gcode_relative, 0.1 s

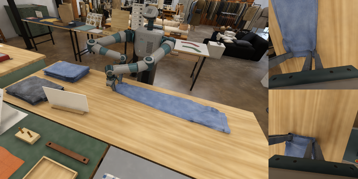R 487 -139 837, 28 1 -96, -96 -1 -28, 9. L 617 -138 836, -29 0 -96, 96 0 -29, 10. Base. Camera 1506 341 1617, -76 -24 -61, -35 93 8

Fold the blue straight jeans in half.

T1 G91 G1 X0.0 Y0.0 Z0.0 A0.0 B0.0 C0.0 S8.5
T2 G91 G1 X-0.2 Y-0.3 Z0.4 A0.1 B-0.1 C0.0 S7.3
